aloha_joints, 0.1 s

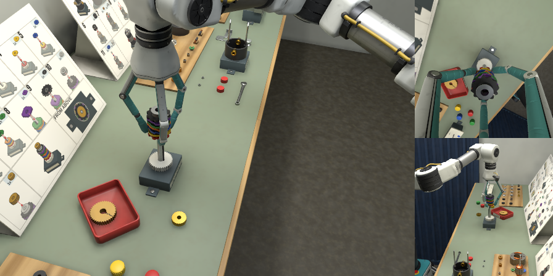R joints 110 34 -85 99 102 -100 -119, 621 -116 132, 0 0 -100, -100 -8 0, 41, tips 0 -26 198, 25 14 199, -24 14 199. Torso joints 251. Base. Camera 377 392 643, 19 -70 -68, -95 -31 5
[1.924, 0.596, -1.484, 1.725, 1.783, -1.753, -2.070, 0.24, 0.000, -0.026, 0.198, 0.025, 0.014, 0.199, -0.024, 0.014, 0.199, 0.251, 0.000, 0.000, 0.000]

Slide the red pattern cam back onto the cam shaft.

[1.896, 0.604, -1.494, 1.744, 1.757, -1.730, -2.067, 0.15, 0.000, -0.013, 0.195, 0.005, 0.003, 0.193, -0.003, 0.005, 0.192, 0.251, 0.000, 0.000, 0.000]
